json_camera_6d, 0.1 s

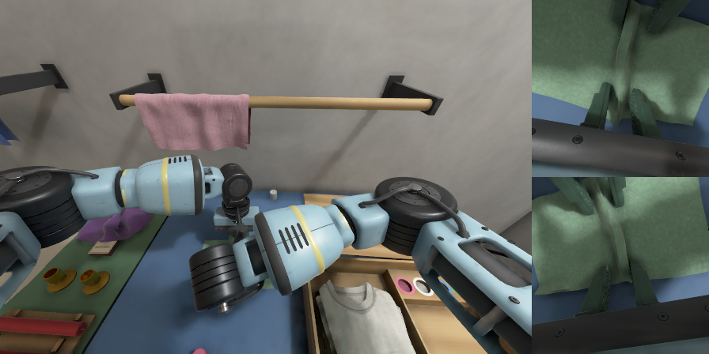R -71 249 437, 0 51 86, 100 0 0, 26. L -74 196 508, 0 90 45, -100 1 -2, 26. Base. Head 0 38. Camera 482, 0 -79 -61
{"right": {"position": [-0.071, 0.249, 0.437], "rotation": [-0.001, -0.859, 0.512, 1.000, 0.000, 0.002], "gripper": 0.026}, "left": {"position": [-0.074, 0.196, 0.508], "rotation": [0.017, 0.445, -0.895, -1.000, 0.006, -0.015], "gripper": 0.026}, "base": [0.000, 0.000, 0.000], "head": [0.001, 0.661]}

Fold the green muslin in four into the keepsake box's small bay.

{"right": {"position": [-0.071, 0.251, 0.439], "rotation": [-0.001, -0.855, 0.519, 1.000, 0.000, 0.001], "gripper": 0.026}, "left": {"position": [-0.074, 0.198, 0.510], "rotation": [0.016, 0.445, -0.895, -1.000, 0.007, -0.015], "gripper": 0.025}, "base": [0.000, 0.000, 0.000], "head": [0.001, 0.663]}
